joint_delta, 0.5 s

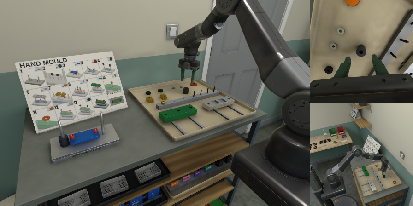R joints 2 60 54 0 65 58, 714 -82 92, 0 1 -100, -87 -50 0, 52. Torso joints 539. Base. Camera -113 575 499, 77 -42 -48, -46 -89 3

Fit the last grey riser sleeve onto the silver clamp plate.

R502514502498482499500 B500500500
